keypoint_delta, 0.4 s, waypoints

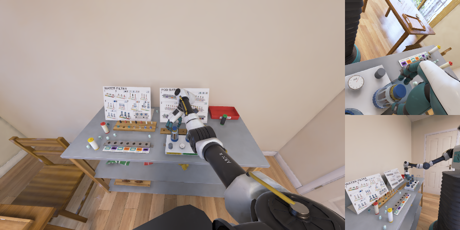R 14 571 541, 0 100 0, -86 0 -50, 48, tips 14 14 124, 25 78 125, 5 77 125, -10 42 56, -22 41 51. Base. Head -22 40. Camera 723, 0 65 76, 100 0 0

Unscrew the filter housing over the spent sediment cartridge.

R501499500497499497505500502t500500500i500501500m500501500r500501500l501500501 B500500500 E500500
